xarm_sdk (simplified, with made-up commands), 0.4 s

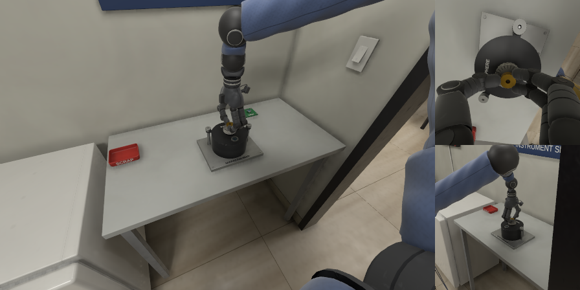R 699 -212 130, -1 0 -100, -95 -31 1, 18, tips 0 -23 158, 15 17 160, -15 18 160. Base. Head -13 43. Camera 137 -25 569, 71 -17 -68, -23 -97 0
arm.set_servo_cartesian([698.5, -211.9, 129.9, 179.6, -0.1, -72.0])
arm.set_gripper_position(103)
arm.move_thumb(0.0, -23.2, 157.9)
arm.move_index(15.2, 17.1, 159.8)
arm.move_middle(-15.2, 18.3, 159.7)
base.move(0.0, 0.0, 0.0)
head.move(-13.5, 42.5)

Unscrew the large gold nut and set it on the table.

arm.set_servo_cartesian([698.3, -209.8, 130.6, 179.6, 0.1, -28.0])
arm.set_gripper_position(19)
arm.move_thumb(0.0, -16.1, 154.6)
arm.move_index(15.2, 10.8, 157.1)
arm.move_middle(-15.2, 12.3, 156.9)
base.move(0.0, 0.1, 0.0)
